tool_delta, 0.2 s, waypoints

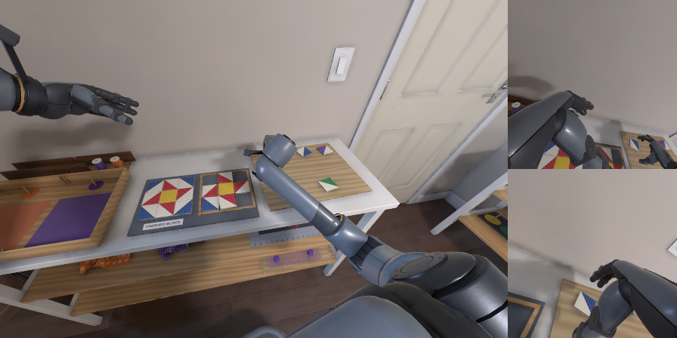R 51 445 556, -9 95 31, 12 -30 95, 83, tips 17 -3 123, 28 96 125, 6 96 124, -13 40 67. L -290 192 399, 77 58 25, 42 -17 -89, 96, tips 17 13 122, 29 -106 124, 6 -107 125, -18 -107 121. Camera 530, 0 68 73, 100 0 0

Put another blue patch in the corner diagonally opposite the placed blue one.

R466524512502498504501t500500500i500500500m500500500r500500500 L500500500
